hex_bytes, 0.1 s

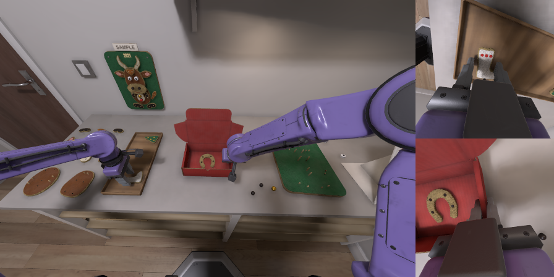R 106 524 382, 1 90 43, 100 0 -3, 13. L -335 528 296, 0 100 -1, -11 1 99, 45. Base. Head 0 45. Camera 562, 0 71 71, 100 0 0

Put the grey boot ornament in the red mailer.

800800800800800800FFF803804825800800800860800800800800800
